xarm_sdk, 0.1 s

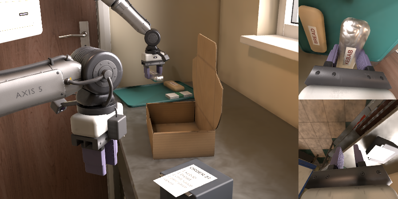R 454 -273 163, 0 0 -100, 12 99 0, 30. L 276 703 81, 0 0 -100, -78 -62 0, 48. Base. Camera 704 -791 466, -27 91 -31, 96 28 -2
right.set_servo_cartesian([454.1, -272.9, 163.2, 179.9, 0.0, 172.9])
right.set_gripper_position(269)
left.set_servo_cartesian([275.6, 702.9, 81.3, -180.0, 0.0, -51.3])
left.set_gripper_position(438)
base.move(0.0, 0.0, 0.0)

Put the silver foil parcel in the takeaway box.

right.set_servo_cartesian([454.2, -272.9, 163.2, 179.9, 0.0, 172.9])
left.set_servo_cartesian([284.6, 682.1, 84.3, -179.7, -0.3, -52.3])
left.set_gripper_position(408)
base.move(0.0, -0.1, 0.0)
